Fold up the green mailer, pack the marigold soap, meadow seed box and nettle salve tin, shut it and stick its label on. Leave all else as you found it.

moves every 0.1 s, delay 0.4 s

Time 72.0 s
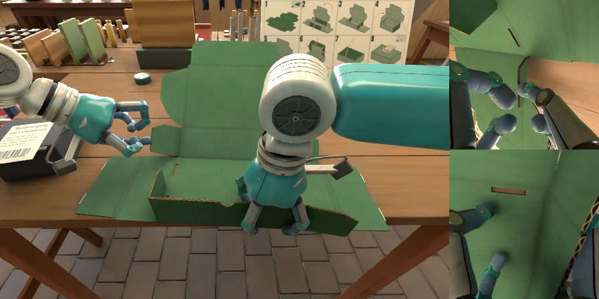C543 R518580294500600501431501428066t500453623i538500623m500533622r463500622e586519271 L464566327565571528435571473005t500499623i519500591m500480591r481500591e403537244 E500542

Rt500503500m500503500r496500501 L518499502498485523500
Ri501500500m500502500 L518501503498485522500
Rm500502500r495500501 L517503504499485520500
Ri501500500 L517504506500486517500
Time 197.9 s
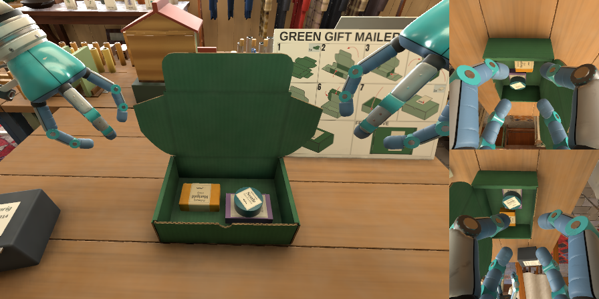C543 R542535299460592501434472431044t500471624i529500623m500529623r471500623e621508257 L454550318546589498439533572048t500531623i530500622m500470622r470500622e380504264 E500542

R497486546501501515500 Lt500503501i505500502m500495502r495500502
R500489538501501512500 L500499499t500503501
R501495518
Li503500501m500497501
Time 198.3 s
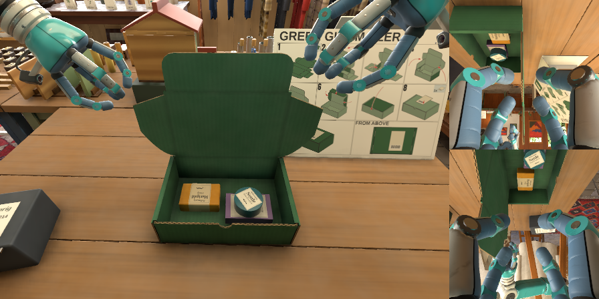C543 R534526315440580502442457431044t500471624i529500623m500529623r471500623e613508264 L455545332564577498448545573037t500526622i524500621m500476621r476500621e387506268 E500542

hold
R500499498
R500499499500500501500
R498501499t500505500i496500500m500495500r505500500 L502501499t500497500i496500500m500504500r503500500
